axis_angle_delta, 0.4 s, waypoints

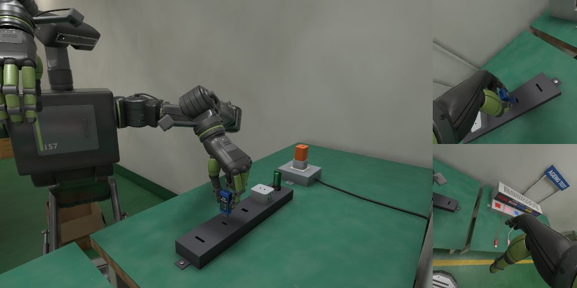R 422 -20 284, 0 0 -100, 100 0 0, 96, tips 15 -12 123, 21 106 124, 4 106 125, -13 107 122, -28 104 102. L 536 311 87, 0 0 -100, -94 -35 0, 9, tips 15 -29 124, 16 -64 125, 6 -44 67, -10 -40 60, -21 -39 54. Base. Camera 966 71 358, -86 43 -28, 44 90 1

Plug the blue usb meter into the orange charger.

right position: -0.1 0.1 0.0; rotation: 0.84 -0.54 -0.06 0.1
left position: -2.2 4.9 6.4; rotation: 0.46 0.14 -0.87 0.7; gripper: 0.0; thumb: 0.1 -1.2 -0.3; index: 0.1 1.0 -0.3; middle: 0.0 0.0 -0.4; ring: 0.0 -0.1 -0.2; little: 0.0 -0.1 -0.2
base: 0.1 0.0 0.0
